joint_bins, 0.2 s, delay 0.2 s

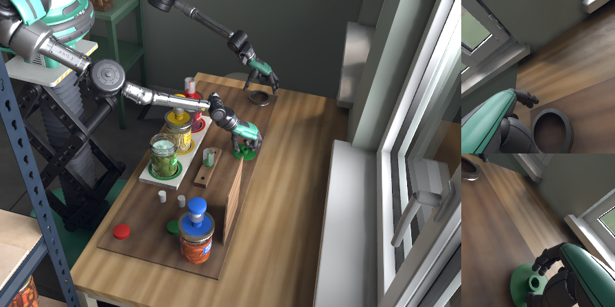R joints 57 -4 -58 28 48 -33 -3, 640 20 33, 5 3 -100, 86 50 6, 35, tips 15 22 125, 24 72 126, 7 72 125, -10 40 67, -21 39 60. L joints 52 43 -63 61 41 -44 43, 620 362 58, 0 0 -100, -97 -25 0, 96, tips 15 12 123, 24 -105 124, 6 -106 126, -10 -40 66, -22 -39 59. Torso joints 355. Base. Camera 806 -1078 963, -14 74 -65, 97 25 7

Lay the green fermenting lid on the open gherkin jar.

128 128 128 129 128 128 129 17 128 129 126 128 130 127 128 131 127 129 128 127 128 128 127 128 128 128 128 128 128 128 255 128 128 128 128 128 128 128 128 128 128 128 128 128 128 128 128 128 128 128
